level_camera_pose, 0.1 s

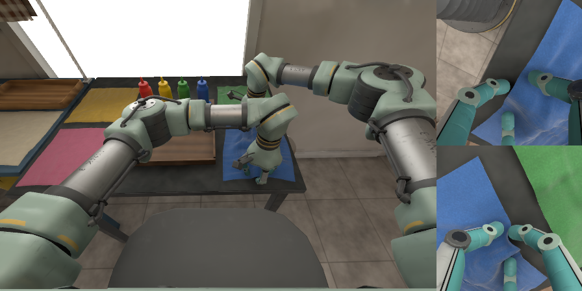R 121 494 511, 0 100 9, 86 -4 51, 32, tips 0 -17 148, 6 4 147, -41 26 146. L 125 494 284, 0 100 -9, -87 5 49, 43, tips 0 35 146, 7 -4 147, -39 -25 146. Base. Head 0 50. Camera 510, 0 77 64, 100 0 0
R530623378500600509586496551032t500500500i500500500m500500500 L531624321500600491413505549043t500500500i500500500m500500500 B500500500 E500500

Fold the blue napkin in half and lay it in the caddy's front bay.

R531625378500600508586495550025t500508499i495497500m498499501 L531624322501600491413505549042t500501501i495503500m498501500
